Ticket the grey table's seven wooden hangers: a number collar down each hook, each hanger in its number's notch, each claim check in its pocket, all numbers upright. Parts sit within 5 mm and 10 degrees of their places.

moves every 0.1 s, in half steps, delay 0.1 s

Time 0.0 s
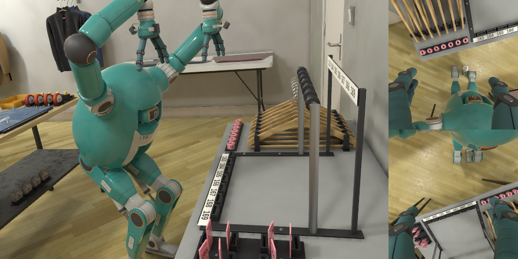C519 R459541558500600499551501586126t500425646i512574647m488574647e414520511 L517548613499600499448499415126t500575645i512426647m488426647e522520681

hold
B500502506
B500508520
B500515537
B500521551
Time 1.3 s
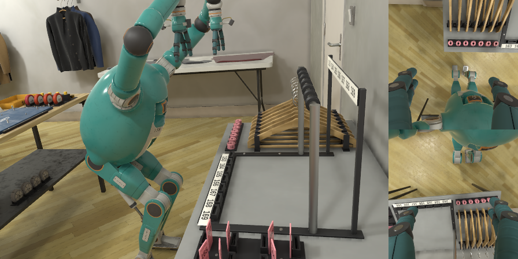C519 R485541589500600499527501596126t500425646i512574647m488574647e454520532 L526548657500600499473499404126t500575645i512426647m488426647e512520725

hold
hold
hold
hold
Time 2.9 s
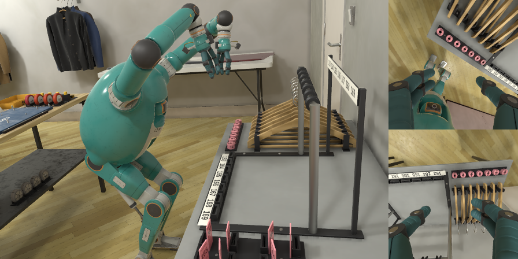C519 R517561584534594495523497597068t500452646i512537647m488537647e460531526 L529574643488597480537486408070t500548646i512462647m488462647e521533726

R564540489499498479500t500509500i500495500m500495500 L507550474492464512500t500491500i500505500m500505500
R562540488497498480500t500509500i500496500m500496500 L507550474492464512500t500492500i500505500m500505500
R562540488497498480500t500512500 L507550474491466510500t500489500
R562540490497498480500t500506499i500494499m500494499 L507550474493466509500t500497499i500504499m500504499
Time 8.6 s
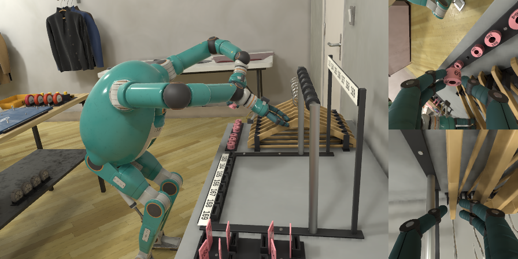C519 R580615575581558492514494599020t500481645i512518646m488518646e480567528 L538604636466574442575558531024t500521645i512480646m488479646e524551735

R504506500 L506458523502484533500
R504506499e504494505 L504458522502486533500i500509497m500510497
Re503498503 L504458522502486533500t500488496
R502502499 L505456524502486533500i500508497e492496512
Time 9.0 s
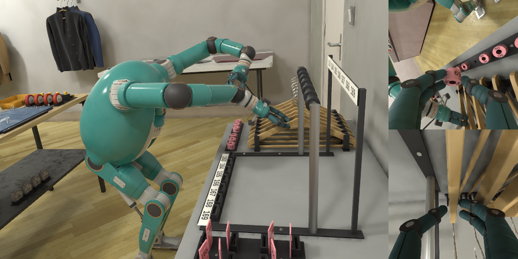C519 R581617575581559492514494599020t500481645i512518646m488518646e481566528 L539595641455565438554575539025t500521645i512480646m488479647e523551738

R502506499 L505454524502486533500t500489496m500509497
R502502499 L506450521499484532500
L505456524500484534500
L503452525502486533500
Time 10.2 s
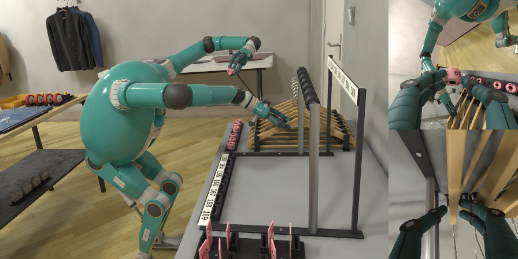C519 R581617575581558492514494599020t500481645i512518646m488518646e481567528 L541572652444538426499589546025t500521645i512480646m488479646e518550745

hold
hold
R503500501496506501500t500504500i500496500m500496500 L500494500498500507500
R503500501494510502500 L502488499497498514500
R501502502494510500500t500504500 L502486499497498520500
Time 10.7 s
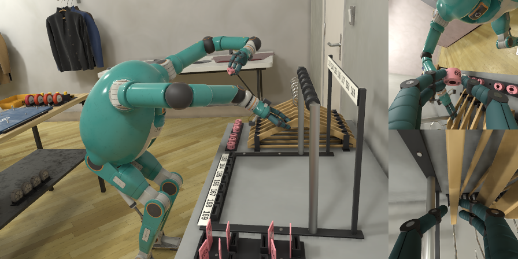C519 R582617575580559487519497598014t500484645i512515646m488515646e482567530 L541571652442533425493589545025t500521645i512480646m488479646e518550745

R500502500494508500500t500504500i500496500m500496500 L502484499496498523500
Rt500504500i500496500m500496500 L502482499496498523500
Rt500504500i500496500m500496500 L502482499496498523500
R500500500t500499500i500501500m500501500 L502482499494498525500
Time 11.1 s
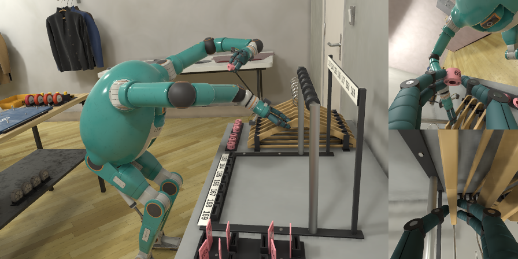C519 R581617575579559483521499598009t500486646i512513647m488513647e484567531 L541566651439520424476588542025t500521645i512480646m488479646e519552744

R500498500t500510496i500493497m500493497 L502480499494496525500
R498488501t500520489i500485493m500485493 L502480499494496525500t500488496m500510497e500500500
R494474502t500527484i500479490m500479490 L501480502494498525500
R490452502t500525485 L502482499496498525500
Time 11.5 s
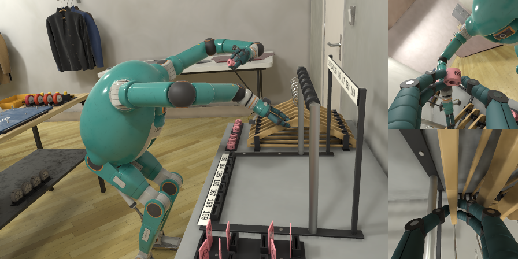C519 R581614575579559483521499598006t500489644i512512646m488512646e483566531 L541562651438504422458583538025t500521645i512480646m488479646e520553744

R485430501501498497500t500524486 L502482499496498525500
R480412503503498497500 L502482499494498524500
R474402505502498495500e474448488 L504484499494496525500
R460404508500498496500 L506484498496496525500
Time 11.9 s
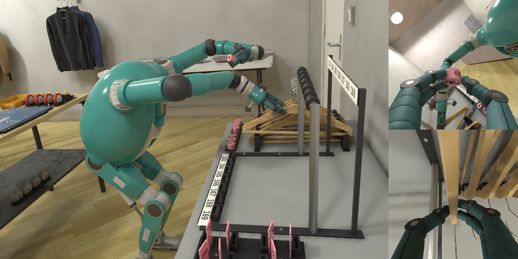C519 R576594576581557486520497598006t500489644i512512646m488512646e479557528 L542558651440490420442574534025t500521645i512480646m488479647e520554744

R445412512498498494500 L506484498496498525500
R435418515498500494500 L505484496494498525500
R430420517500500494500 L507486495494498525500
R429424520500500494500 L508486497496498525500
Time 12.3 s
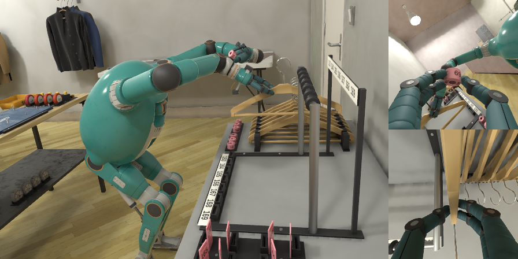C519 R561576579584553486518497598006t500489644i512512646m488512646e471548525 L544554650445476420429563530025t500521645i512480646m488479646e520556745

R429426522499498492500e466460494 L509486497496498525500
R429428533498494494500 L511488496496496525500
R431432545499490496500 L511488494496498525500
R440444563499480498500 L513488495496498525500
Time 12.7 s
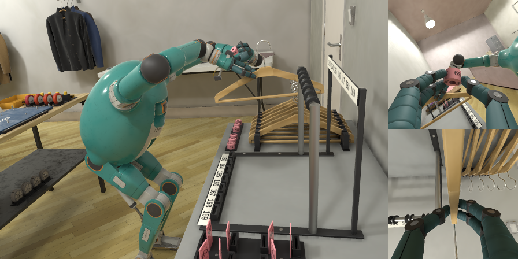C519 R545561587587549491512498599006t500489644i512512646m488512646e465540524 L546551649452464420418549527025t500521645i512480646m488479647e520557745

R451460576498472501500 L513490495496498525500
R467478583500468504500 L512490493496498525500
R481494586500466506500e516486520 L514490493496498525500
R491504584500464506500 L514490493496496525500
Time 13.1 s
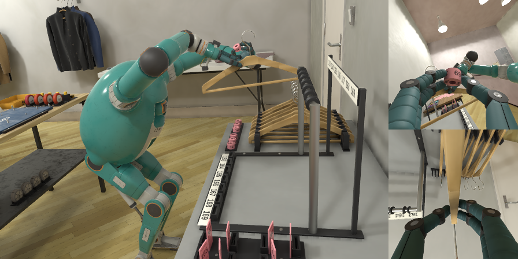C519 R539557604585552509491498600006t500489644i512512646m488512646e466536527 L549549648460455420410536525025t500521645i512480646m488479646e520559745

R494508583500462506500 L512492493496496525500
R496510576500466506500 L513492489496498523500e501498497
R497508567500470504500 L514494480497498520500
R498506552500478504500 L511496472496496518500
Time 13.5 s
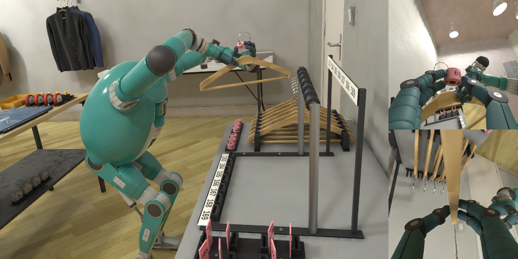C519 R537559622577556531464498593006t500489644i512512646m488512646e472536532 L553546644471446421404519522025t500521645i512480646m488479646e521559744

R498506535501484504500 L510502471495496517500
R500502517t500523487m500479490 L509502471495496515500
L509500471494496513500
L506500476495498510500
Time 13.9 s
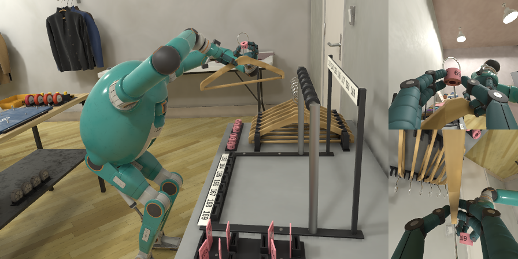C519 R537560626574557535460497591006t500489644i512512646m488512646e474537533 L555547639479440423402510519025t500521645i512480646m488479646e523561741

L506502483498498507500
hold
hold
L500498500
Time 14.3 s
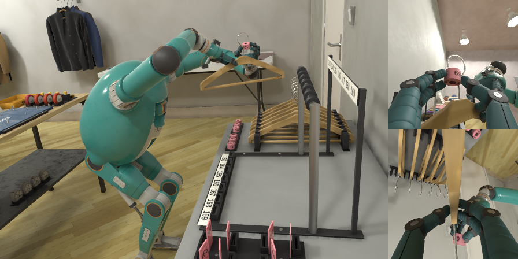C519 R537560626574557535460496591006t500489644i512512646m488512646e474537533 L556547637481439423402507518025t500521645i512480646m488479646e524562740

hold
hold
hold
L506498498499500503500
L511496494497502503500
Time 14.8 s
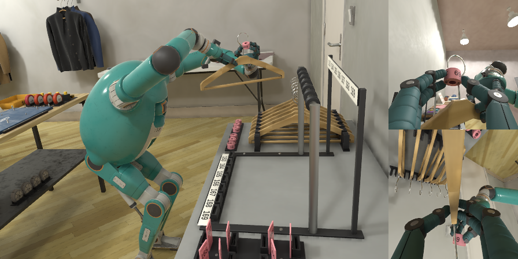C519 R537560626574557535460497591006t500489644i512512646m488512646e474537533 L557546636482438423402506518025t500521645i512480646m488479646e525562739

L512492493497502503500
L511490494497502503500
L505486496493500505500
L499484496489498506500
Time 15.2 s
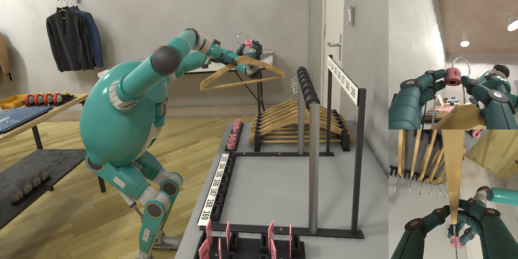C519 R537560626574557535460497591006t500489644i512512646m488512646e474537533 L558544635483434426402504519025t500521645i512480646m488479646e526563737

L496482495486496507500
L498482494481496505500
L500482494484498491500e513504478
L502480495491500476500e513492472
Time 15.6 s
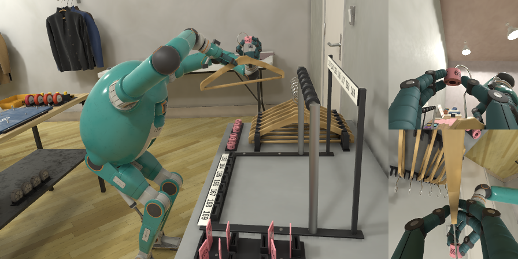C519 R537560626574557535460497591006t500489644i512512646m488512646e474537533 L558540634485427433402506516025t500521645i512480646m488479646e528565734

L501480497498500467500
L502486499503500463500
L503488501508502463500
L503488501510502462500
